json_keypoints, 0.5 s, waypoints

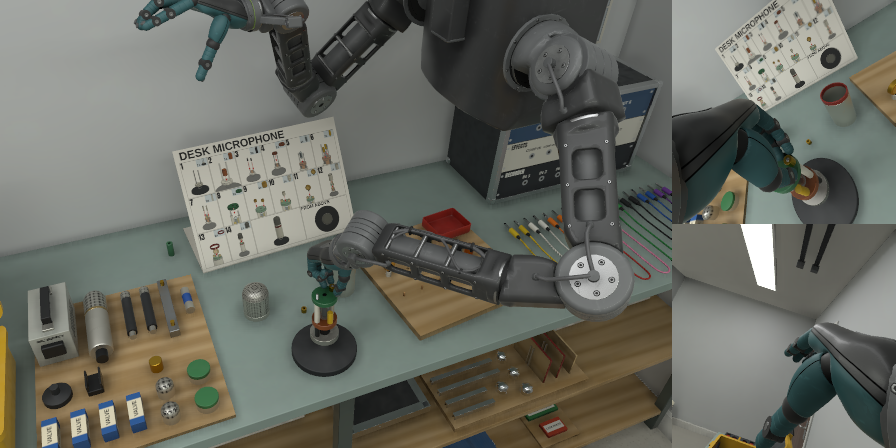R 583 -62 629, 76 30 -57, 61 -7 79, 96, tips 15 -12 123, 21 106 124, 4 106 125, -13 107 122. L 378 115 185, 1 1 -100, -20 98 1, 17, tips 15 -31 124, 23 -63 125, 6 -63 125, -10 -40 66. Base. Camera 734 885 1009, -33 -71 -62, -91 41 2
{"right": {"points": [490.9, -98.6, 697.4, 547.0, -58.1, 583.5, 618.2, -66.1, 674.8], "thumb": [15.0, -12.1, 123.1], "index": [21.1, 105.7, 124.2], "middle": [4.0, 106.3, 125.3], "ring": [-12.5, 106.7, 121.6]}, "left": {"points": [377.6, 113.5, 304.8, 374.7, 132.8, 184.9, 382.2, 96.5, 184.6], "thumb": [15.0, -31.1, 124.3], "index": [23.4, -63.2, 125.1], "middle": [6.3, -63.2, 125.5], "ring": [-9.9, -40.4, 65.9]}, "base": [0.0, 0.0, 0.000]}

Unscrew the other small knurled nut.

{"right": {"points": [490.9, -98.8, 697.6, 547.0, -58.3, 583.6, 618.2, -66.3, 674.9], "thumb": [14.9, -12.0, 123.1]}, "left": {"points": [379.6, 112.3, 305.0, 393.1, 124.7, 185.0, 365.2, 100.5, 185.0], "thumb": [15.0, -31.2, 124.3], "index": [23.4, -63.3, 125.1], "middle": [6.3, -63.7, 125.6], "ring": [-9.8, -40.4, 66.0]}, "base": [-0.1, 0.0, 0.000]}
